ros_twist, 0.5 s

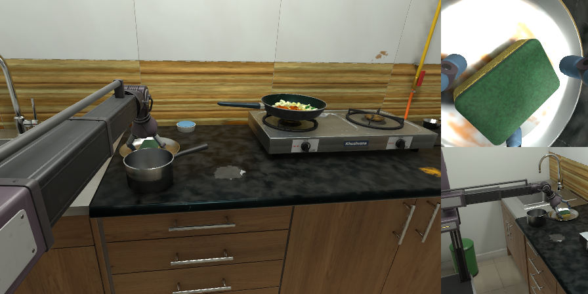R 180 970 35, 7 50 -87, 92 31 25, 97, tips 0 -58 147, 48 28 147, -50 28 146. Camera 298 -4 462, 14 90 -41, 99 -14 3

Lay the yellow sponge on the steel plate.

twist: {linear: {x: 0.000, y: 0.000, z: 0.104}, angular: {x: 0.04, y: -0.01, z: 0.00}}
gripper: {position: 0.095}
thumb: {thumb_x: 0.000, thumb_y: 0.007, thumb_z: 0.000}
index: {index_x: 0.000, index_y: 0.000, index_z: 0.000}
middle: {middle_x: 0.007, middle_y: -0.002, middle_z: 0.000}
